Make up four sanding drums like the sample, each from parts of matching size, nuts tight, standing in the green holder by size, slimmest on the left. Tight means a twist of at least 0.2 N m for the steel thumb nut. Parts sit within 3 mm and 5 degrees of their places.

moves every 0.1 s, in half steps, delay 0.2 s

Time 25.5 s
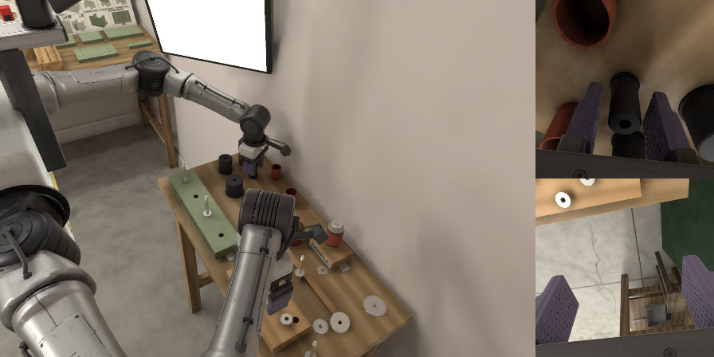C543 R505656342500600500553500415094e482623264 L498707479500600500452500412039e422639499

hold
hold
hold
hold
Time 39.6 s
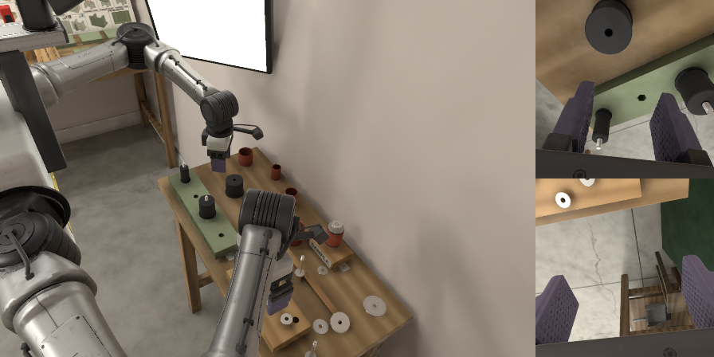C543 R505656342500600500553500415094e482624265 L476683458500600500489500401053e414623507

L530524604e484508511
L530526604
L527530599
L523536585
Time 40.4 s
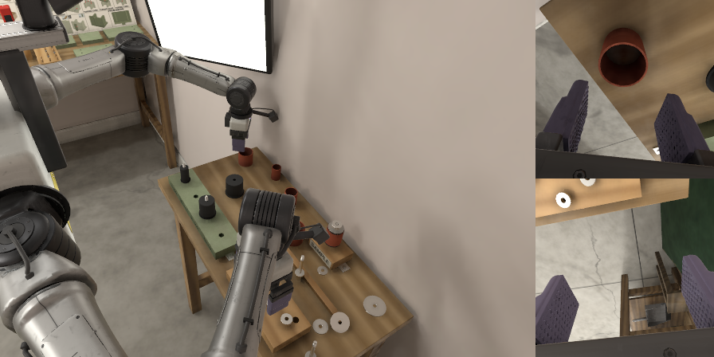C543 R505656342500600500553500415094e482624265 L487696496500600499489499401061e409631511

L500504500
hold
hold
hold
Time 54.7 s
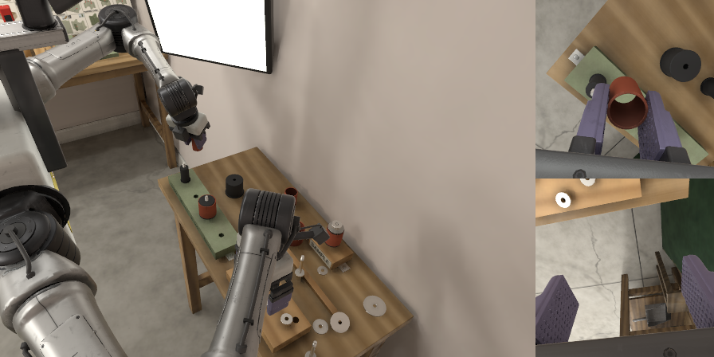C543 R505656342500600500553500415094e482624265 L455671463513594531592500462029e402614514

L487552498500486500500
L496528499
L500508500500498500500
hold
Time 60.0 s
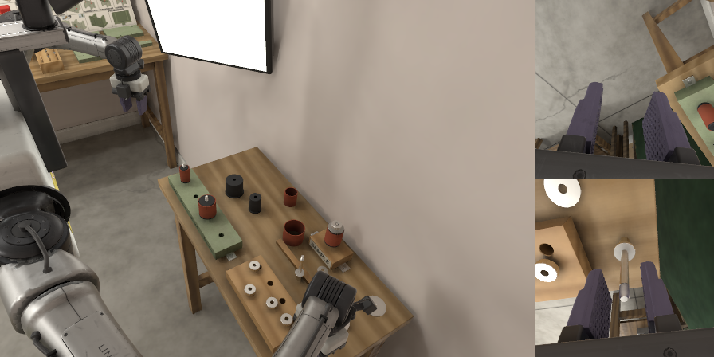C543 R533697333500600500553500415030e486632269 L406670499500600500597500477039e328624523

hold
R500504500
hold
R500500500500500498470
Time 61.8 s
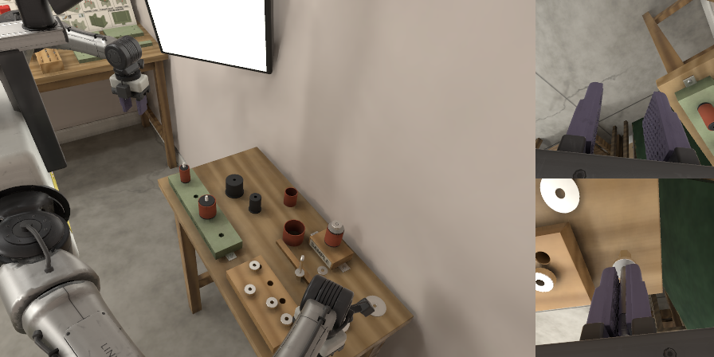C543 R533698334500600500554500416007e487631269 L406670499500600500597500477039e328624523

R452442571498484502500
R443462583498482500500
R440480586500482500500e538492544
R438494588502482502500
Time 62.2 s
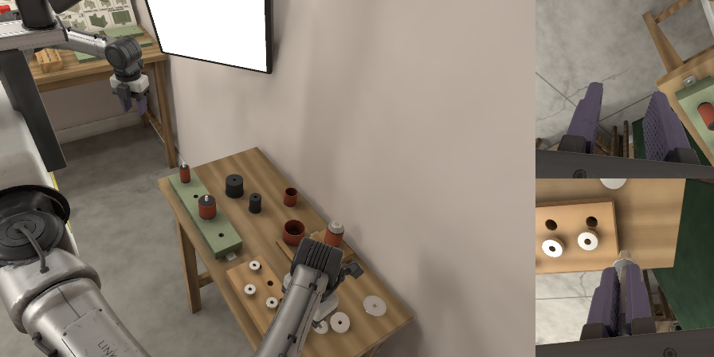C543 R524681346500600500565500424007e491628274 L406670499500600500597500477039e328624523

R438502588502482502500
R437508590500482500500
R437510590500484500500
R438512588500484502500e541504584
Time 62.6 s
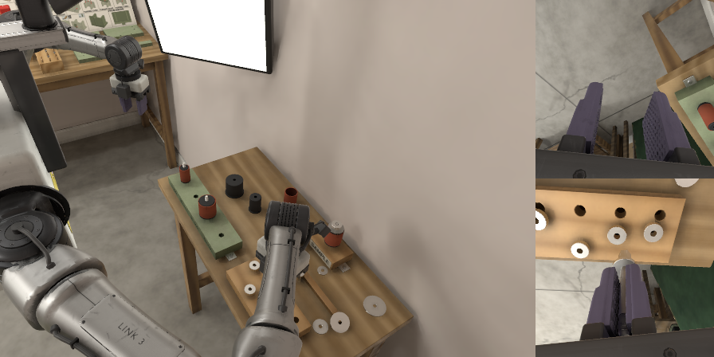C543 R513680362500600500573500432007e497628282 L406670498500600500597500477039e328624523

R438514588500482502500e539502593
R438514586500482500500
R438514588502482500500
R438518588502482500500
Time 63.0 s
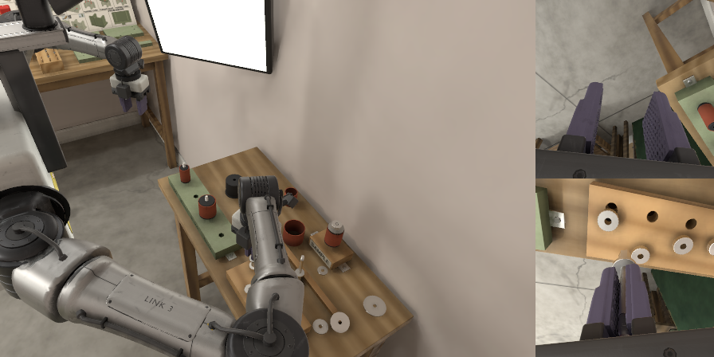C543 R500682381500600499581500441007e506629300 L406670498500600500597500477039e328624523

R440522586500484500500
R445528579500484500500
R453532567500486500500e503520587
R467532546500490502500e500518557
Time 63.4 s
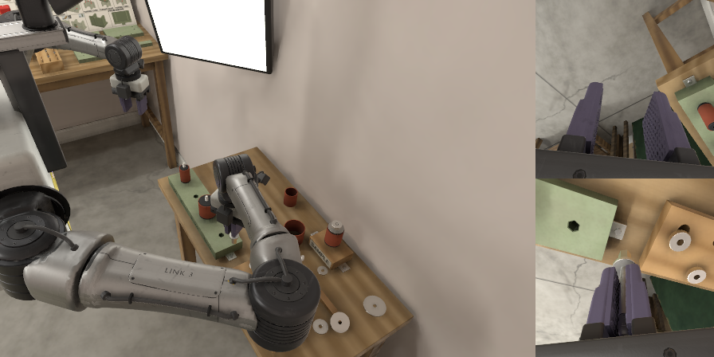C543 R487686400500600500588500452007e512633323 L407670499500600500597500477039e328624523

R480530526502492502500e498514533
R492520510
hold
hold
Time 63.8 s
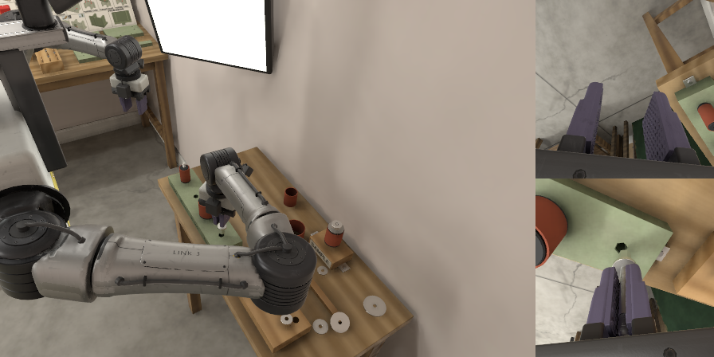C543 R480693411500600500591500460007e512637336 L406670499500600500597500477039e328624523

hold
R500502500
R500506500
R500510500
R500512500
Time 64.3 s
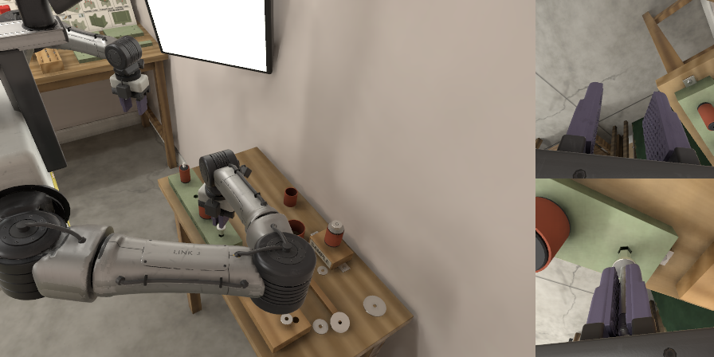C543 R479694411500600500592501460007e512637337 L406670499500600500597500477039e328624523

R500518500
R500522500
R500524500
R500520500500500498500
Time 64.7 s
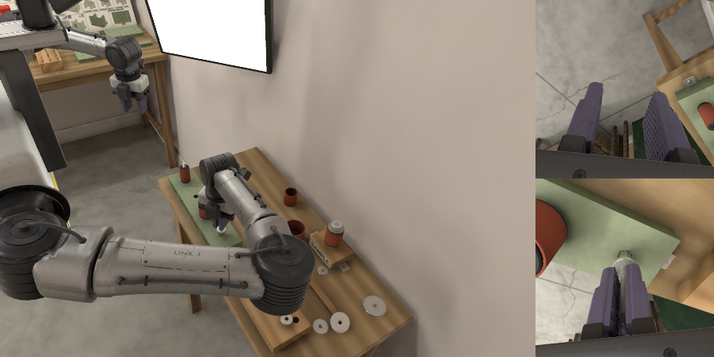C543 R479697411500600500592501460007e512639337 L406670499500600500597500477039e328624523

R500514500
R500508500
hold
hold
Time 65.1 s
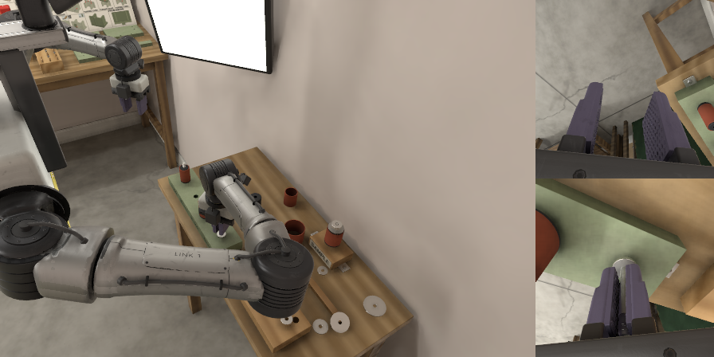C543 R479701411500600500592500460007e511641337 L406670499500600500597500477039e328624523

R500502500498500500517
hold
R500502500500500500500
hold
hold
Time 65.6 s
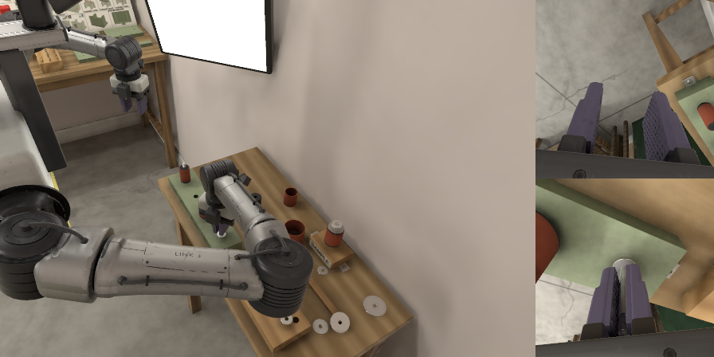C543 R479701411500600499592500460007e511641337 L407670499500600500597500477039e328624523

hold
hold
hold
R500486500
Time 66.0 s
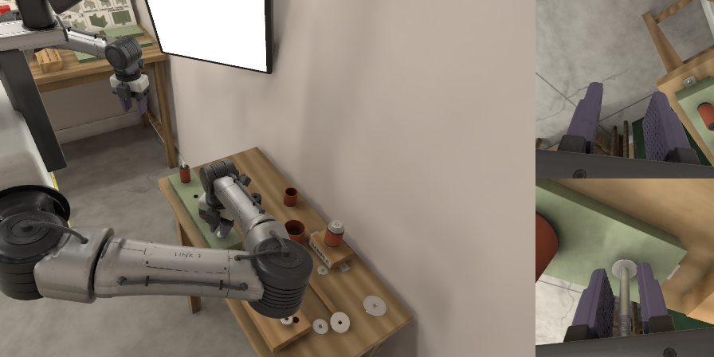C543 R479702411500600500592500460024e511641337 L406670499500600500597500477039e328624523

R500460500
R502432500
R506410497
R524414486500500500506
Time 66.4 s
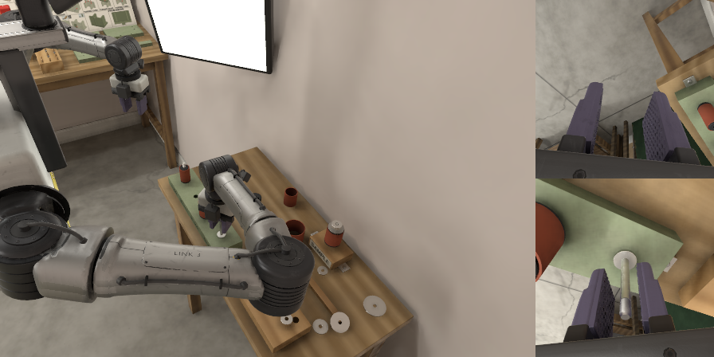C543 R479694411500600500592500460024e512637337 L406670499500600500597500477039e328624523

R555438466e503456445
R579470450 Le502498500
R592494443
R594506443
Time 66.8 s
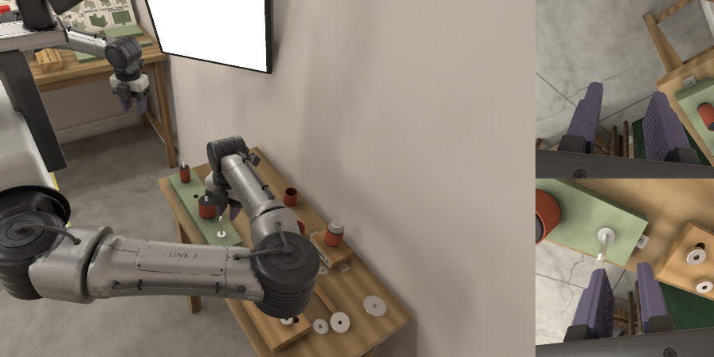C543 R487681406500600500592500460024e512630331 L406670499500600500597500477039e328624523

R594510443
R594508443
R595510441
R592512443
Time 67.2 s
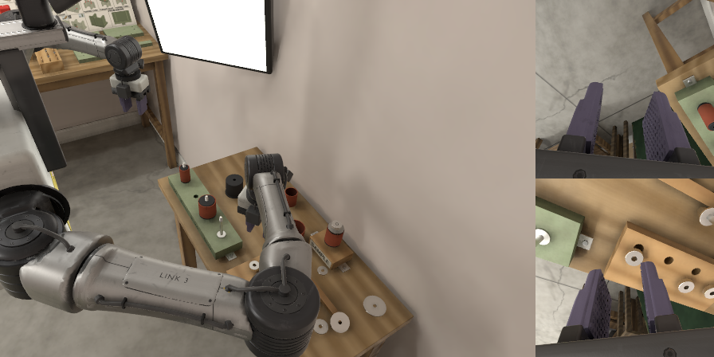C543 R507682394500600500592500460030e510629314 L406670499500600500597500477039e328624523

R582512449
R564516462
R539522477
R517522491
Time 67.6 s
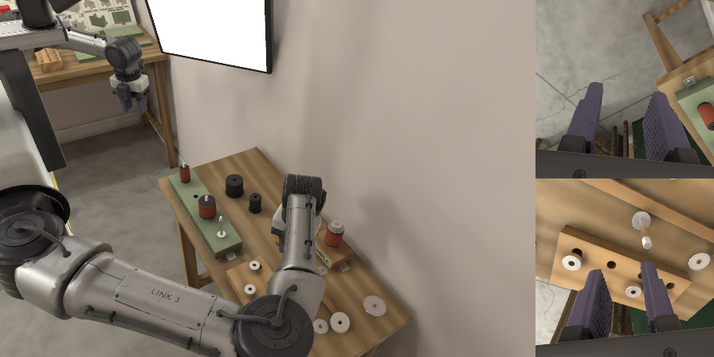C543 R525684382500600500592500460030e507630304 L406670499500600500597500477039e328624523

R506514497
hold
hold
hold
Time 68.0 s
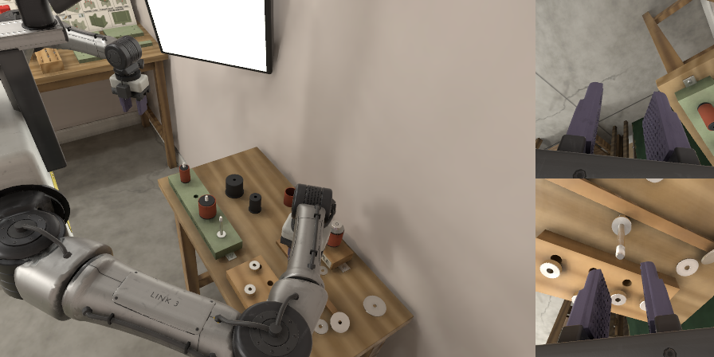C543 R528688380500600500592500460030e507632302 L406670499500600500597500477039e328624523

R504510513
R508522523e509502527
R508534523
R507540515
R501548508
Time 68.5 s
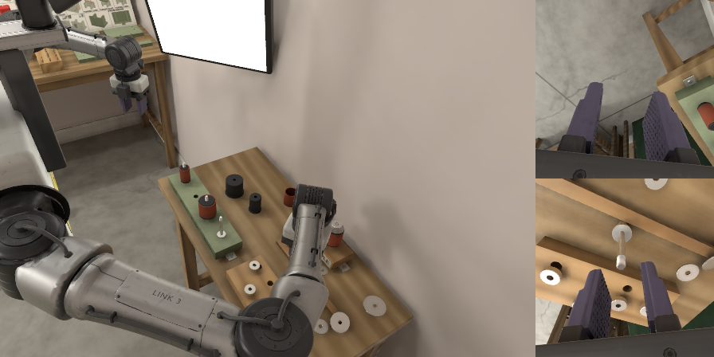C543 R530691383500600500592500460030e508633306 L406670499500600500597500477039e328624523

R498548502
R500538500
R500526500
R500512500
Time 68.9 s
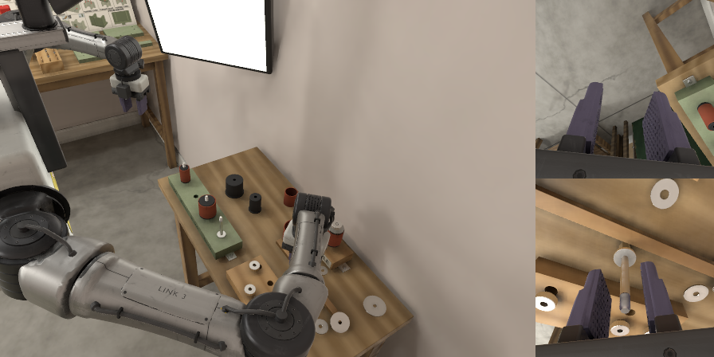C543 R530699385500600500592500460030e508636308 L406670499500600500597500477039e328624523

R500504500
hold
R500500500500500500470
hold
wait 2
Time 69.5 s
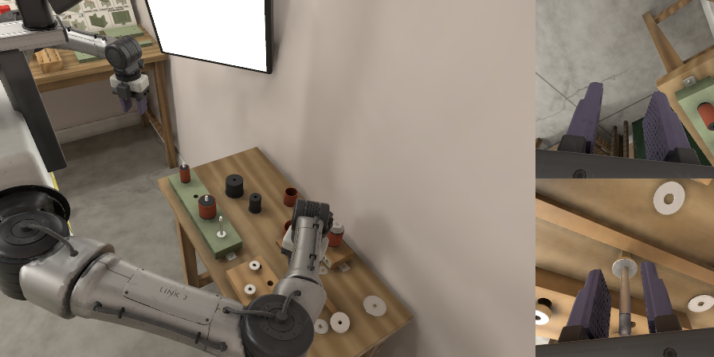C543 R530703385500600500592500460030e508638308 L406670499500600500597500477039e328624523

hold
hold
hold
hold
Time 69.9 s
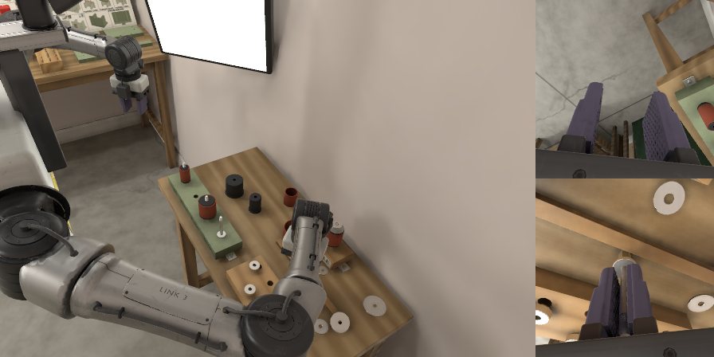C543 R530703385500600500592500460007e508638308 L406670499500600500597500477039e328624523

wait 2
R497474505500498500500
R488448510
R466432528500496500500
R445434546500494500500e509472529
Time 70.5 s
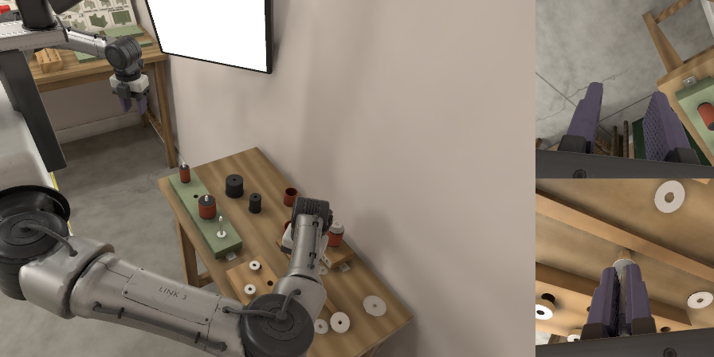C543 R530699385500600500592500461007e508637308 L406670499500600500597500477039e328624523

R428444561500494500500e513472549
R420454567500494502500
R419462569500494502500
R419466569500494500500
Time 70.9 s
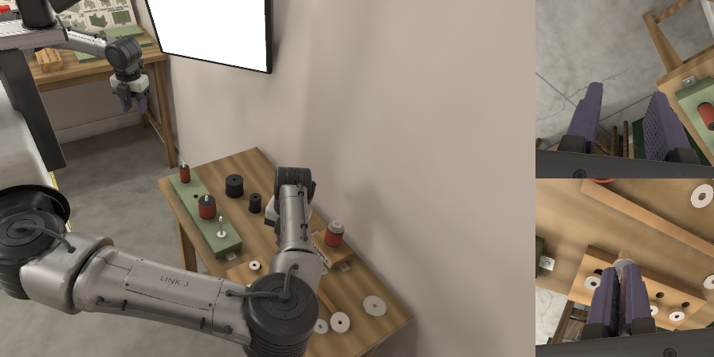C543 R515686397500600500594500465007e511631316 L406670499500600500597500477039e328624523

R415470570500492500500
R413472570500492500500e504484582
R415472572500494502500e501482587
R415474572500494502500e495486590
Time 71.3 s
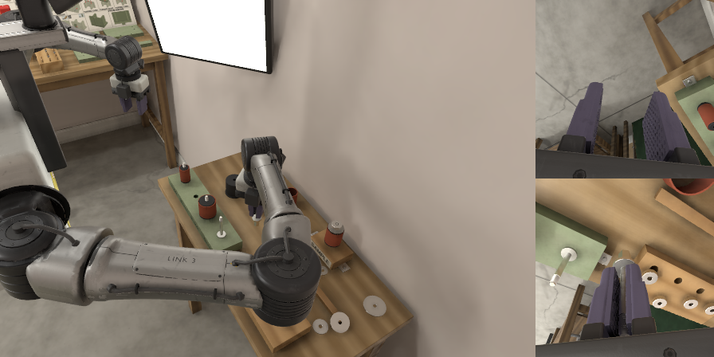C543 R500680410500600500595500469007e512629328 L407670499500600500597500477039e328624523

R415478570500494500500e490492593
R415482570500492500500e484492596
R413490572500492500500e478494597
R413502572500494500500e474500596
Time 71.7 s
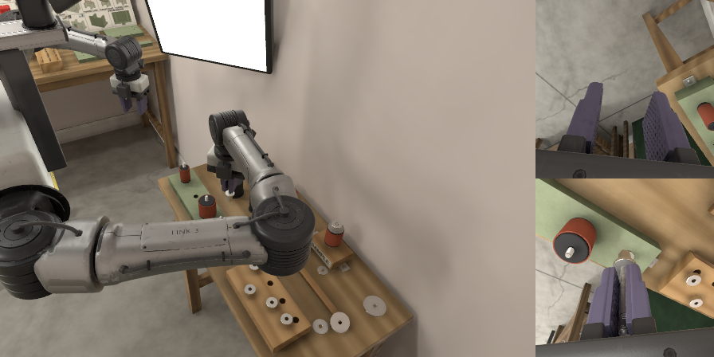C543 R482675425500600500596500473007e511626347 L407670499500600500597500477039e328624523

R418526567500494500500e470514593
R426544562500494502500
R445568546500494502500
R464576529502494500500
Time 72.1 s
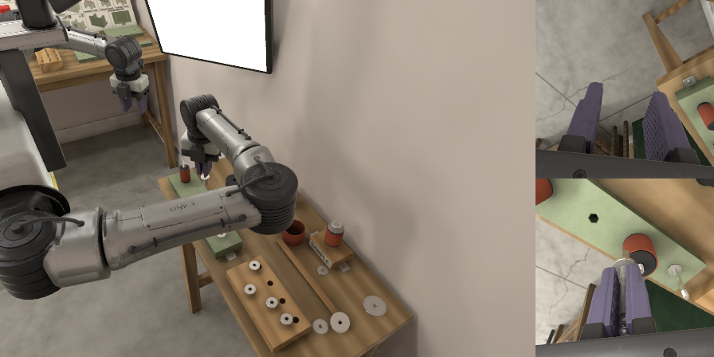C543 R464677440500600499598500478007e506626368 L407670499500600500597500477039e328624523

R482570513
R494552503500496500500
R500528500
hold
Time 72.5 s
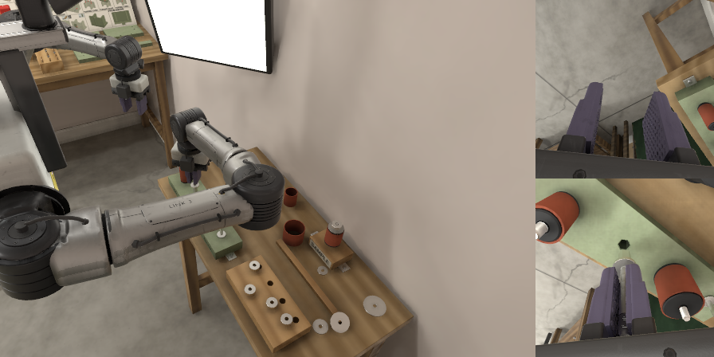C543 R457693446500600500598500482007e501637378 L406670499500600500597500477039e328624523

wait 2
R500502500
R500506502500502500500
R500510502
R500512500
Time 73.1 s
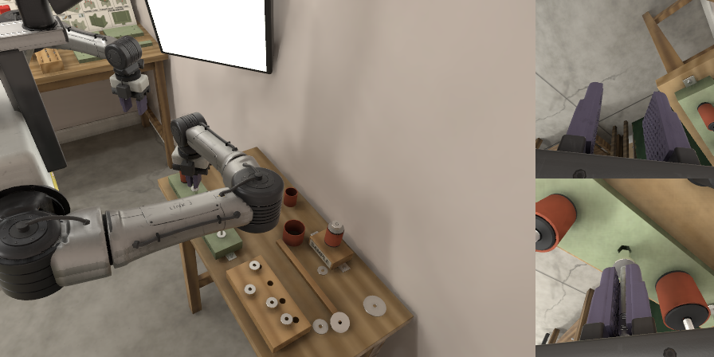C543 R457694446500600499598500483007e501638378 L406670499500600500597500477039e328624523

R500518498
R500524498
R500524500
R500520500
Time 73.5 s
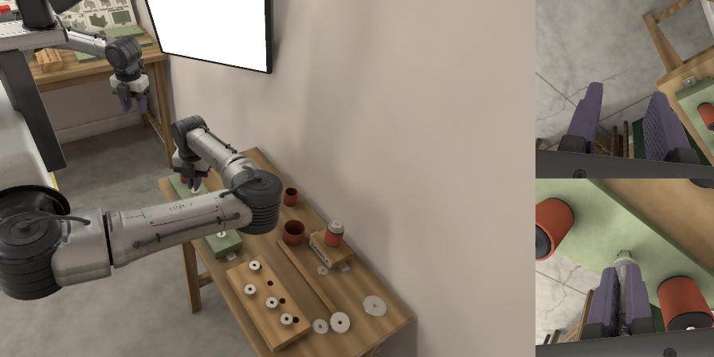C543 R457697446500600499598500482007e500640378 L407670499500600500597500477039e328624523

R500514500
R500508500
hold
hold
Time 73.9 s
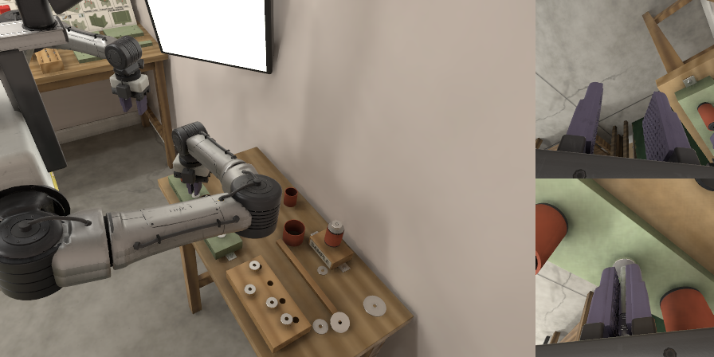C543 R457701446500600500598500482007e500642378 L406670499500600500597500477039e328624523

R500502500500500500517
hold
hold
hold
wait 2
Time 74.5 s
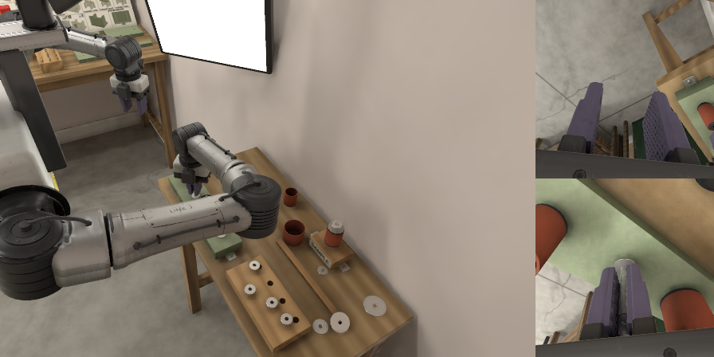C543 R457702446500600500598500482017e500642378 L406670499500600500597500477039e328624523

hold
hold
R500488500e502484502
R500464500
R507436503500500500540
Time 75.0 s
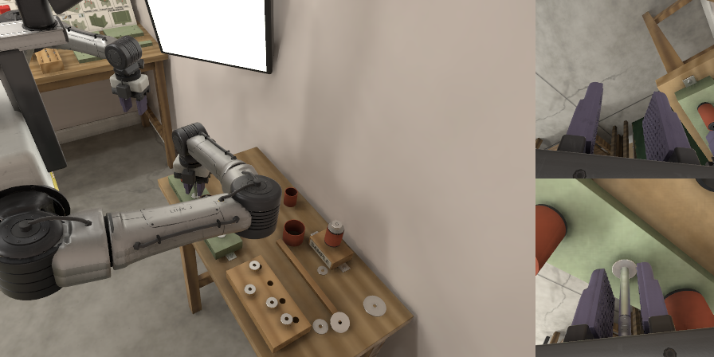C543 R457702446500600500598500482024e500642378 L406670499500600500597500477039e328624523

R513414504500500500540
R530418511500500500540
R556440519500500500540
R576478525500500500540
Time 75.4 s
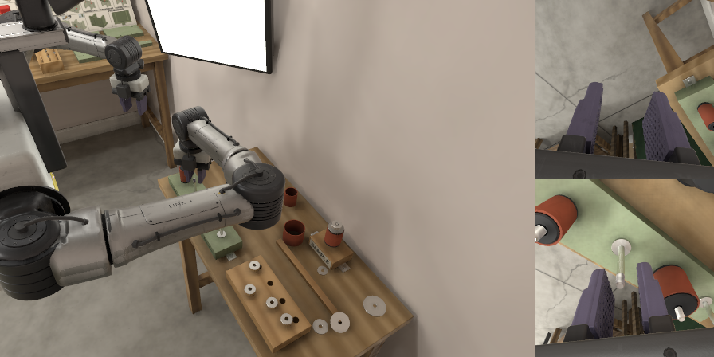C543 R459687447500600500598500482024e501635377 L406670499500600500597500477039e328624523

R584518528500500500537
R578550527
R565562521e496530503
R545560514e496526501
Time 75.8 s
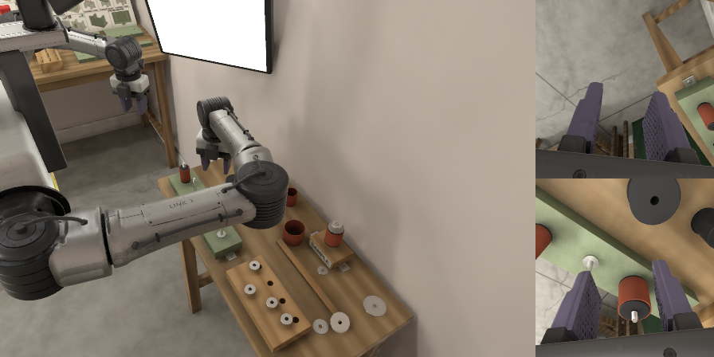C543 R477687453499600500598500482057e502634375 L407670499500600500597500477039e328624523

R526550510e496524501
R511534504e496518503
R502516502e498506502
hold
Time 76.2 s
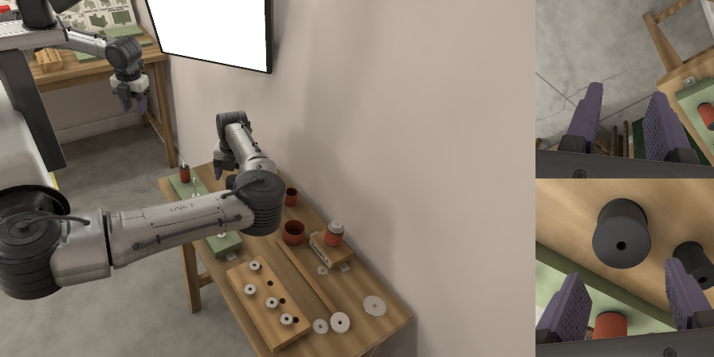C543 R484697455500600500598500482067e502638376 L407671499500600500597500477039e328624523

hold
hold
R502508514
R505518528
R503532528
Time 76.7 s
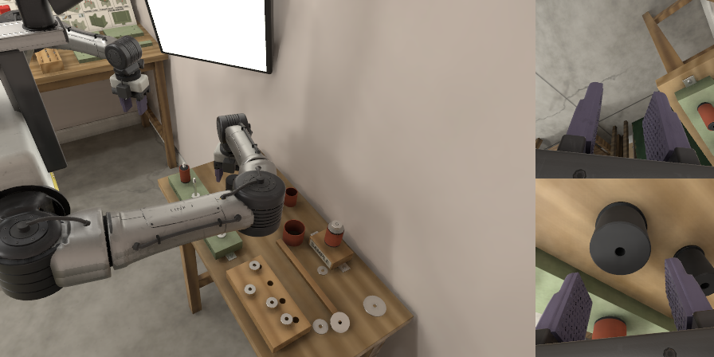C543 R484698455500600500598500482067e501639377 L407670499500600500597500477039e328624523

R501540518
R501538508
R502528502
R500516500
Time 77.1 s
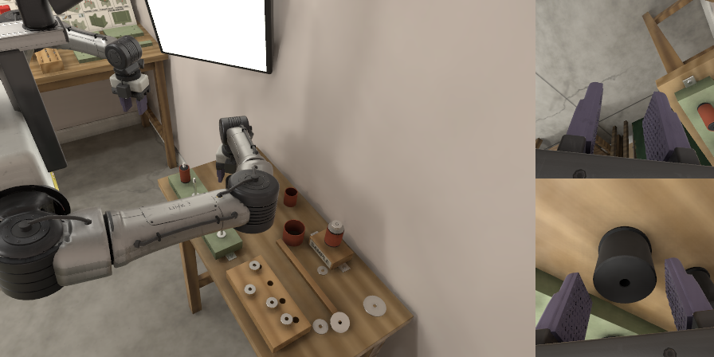C543 R484705460500600500598500482067e498643381 L406670499500600500597500477039e328624523

hold
R500500500
R502500500500500500479
hold
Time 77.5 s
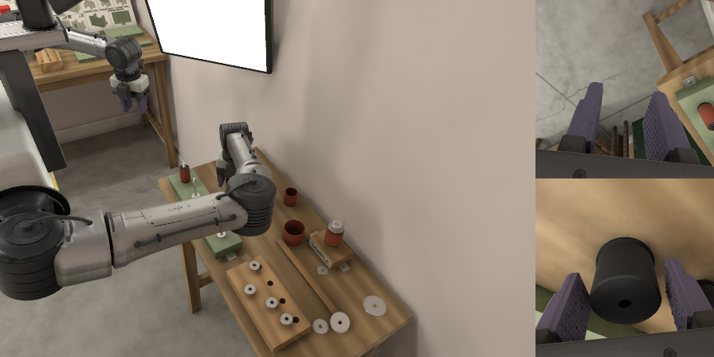C543 R484708460500600500598500482067e498645381 L406670499500600500597500477039e328624523

hold
hold
hold
hold
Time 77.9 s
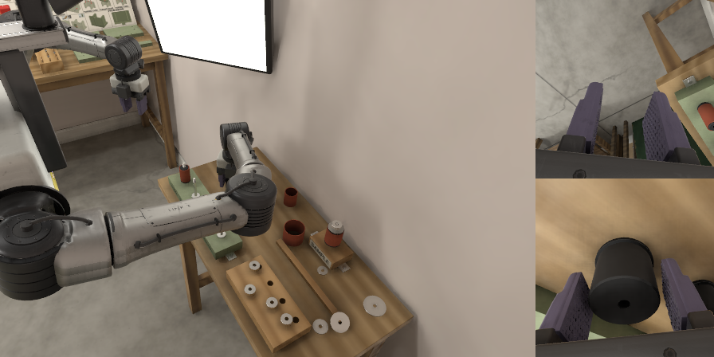C543 R485708460500600500598500482057e498645381 L406670499500600500597500477039e328624523

hold
R500500500500500500494
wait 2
R500474498
R499446494
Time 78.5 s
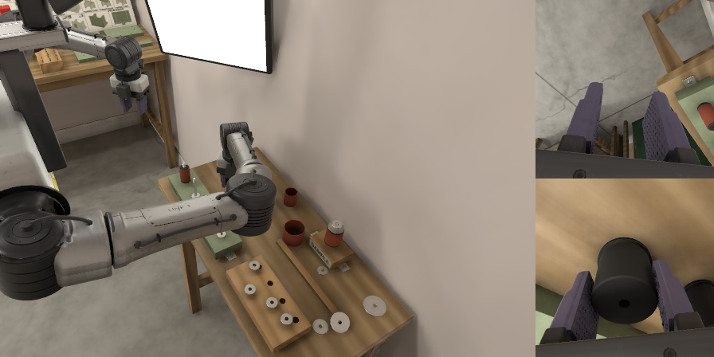C543 R485707460500600500598500482049e498645381 L406670499500600500597500477039e328624523

R499418482e519450482
R498408464500500500500e527442467
R496410442
R492426420
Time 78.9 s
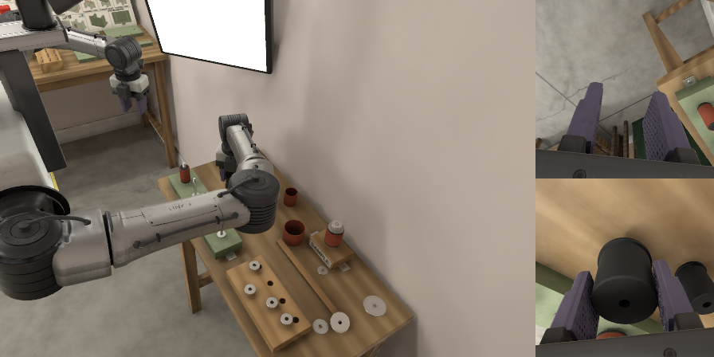C543 R484698458500600500598500482049e500639379 L406670499500600500597500477039e328624523

R489444404
R490456398
R489468392
R489478392e524484406
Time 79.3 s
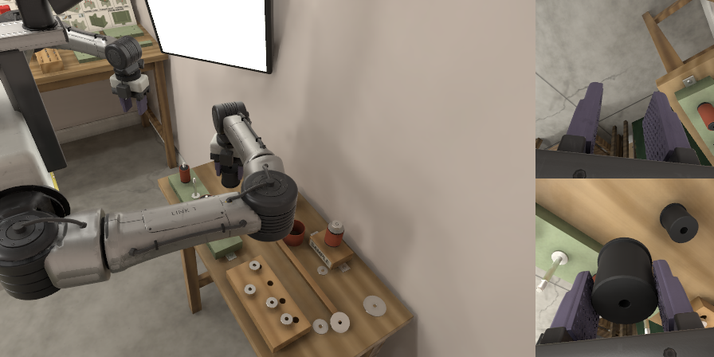C543 R483682443500600501598500482049e507630365 L406670499500600500597500477039e328624523

R490490396e516486408
R490500408
R493516434
R495524462
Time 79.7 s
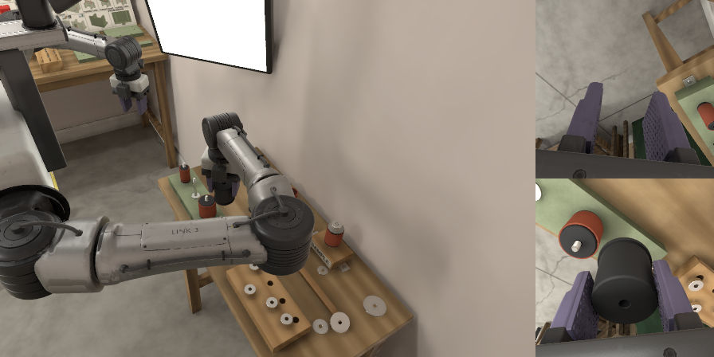C543 R480677421500600501598500482049e512626345 L407670499500600500597500477039e328624523

R497520484
hold
hold
hold
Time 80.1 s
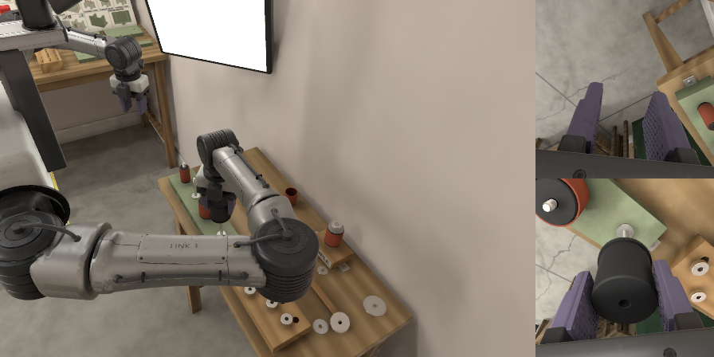C543 R479680411500600500598500482049e512628337 L406670499500600500597500477039e328624523

R500504500
R500508500
R500510500
R500512500
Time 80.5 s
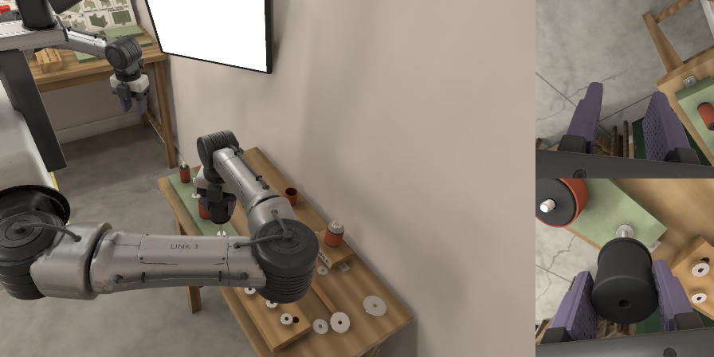C543 R479681411500600500598500482049e512629337 L406670499500600500597500477039e328624523

R500522500
R500534500
R500546500
R500550500
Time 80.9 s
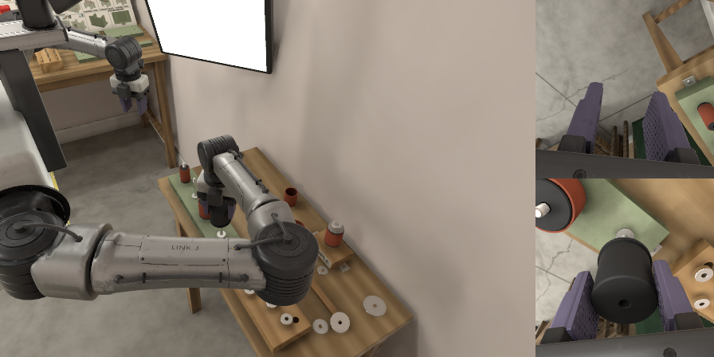C543 R479686411500600500598500482049e512632337 L407670499500600500597500477039e328624523

R500548500
R500540500
R500530500
R500518500
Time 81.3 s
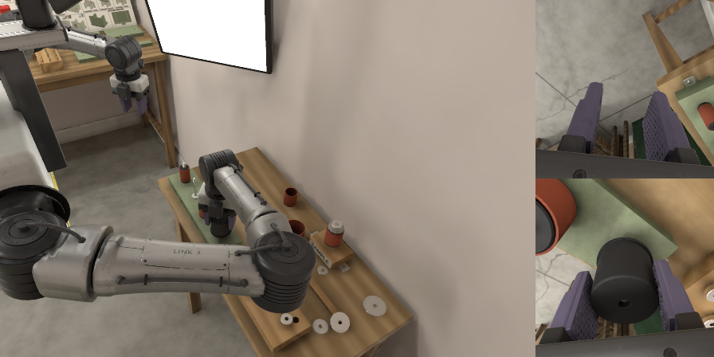C543 R479696411500600500598500482051e512638337 L406670499500600500597500477039e328624523

R500510500
R500504500
R500502500500500500490
hold
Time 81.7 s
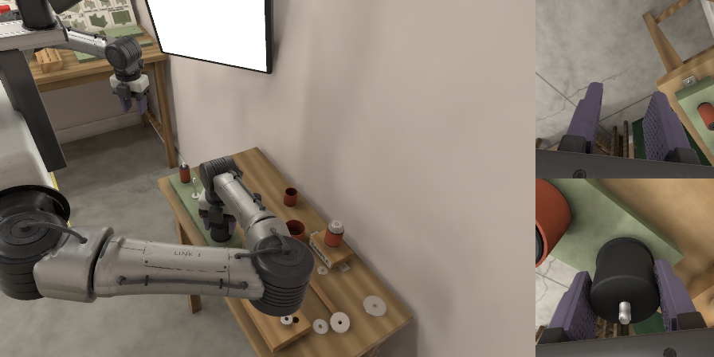C543 R479699411500600500598500482052e511640337 L407670499500600500597500477039e328624523

hold
hold
hold
R500502500500500500510
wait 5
R500486500
R500460500
